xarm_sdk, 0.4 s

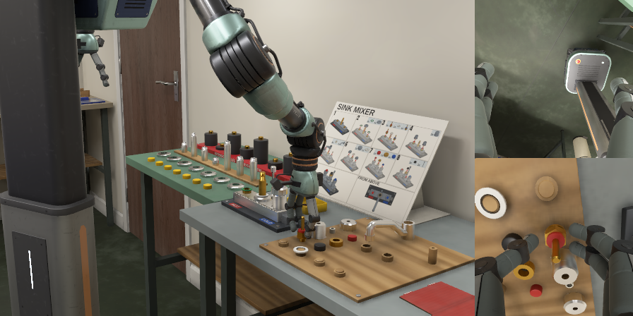R 243 -460 33, 0 0 -100, 62 79 0, 34, tips 0 -26 145, 12 25 146, -12 25 146. L 411 362 322, 0 0 -100, 0 -100 0, 126, tips 0 75 145, 12 -74 147, -12 -74 147. Base. Camera -973 -981 531, 84 48 -24, 50 -87 0
right.set_servo_cartesian([243.1, -459.7, 33.2, -179.9, -0.3, 142.0])
right.set_gripper_position(227)
right.move_thumb(0.0, -25.9, 145.3)
right.move_index(11.5, 24.6, 146.2)
right.move_middle(-11.5, 25.1, 146.2)
left.set_servo_cartesian([410.8, 361.5, 322.4, -180.0, 0.1, 0.0])
left.set_gripper_position(850)
left.move_thumb(0.0, 75.2, 145.4)
left.move_index(11.5, -74.1, 146.5)
left.move_middle(-11.5, -74.1, 146.5)
base.move(0.0, 0.0, 0.0)

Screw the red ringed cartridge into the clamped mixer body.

right.set_servo_cartesian([243.2, -459.8, 26.7, -179.8, 0.0, 140.9])
right.set_gripper_position(214)
right.move_thumb(0.0, -23.4, 145.3)
right.move_index(11.5, 22.8, 146.3)
right.move_middle(-11.5, 23.3, 146.2)
left.set_servo_cartesian([410.6, 361.3, 322.5, -180.0, 0.1, 0.0])
base.move(-0.1, -0.2, 0.0)
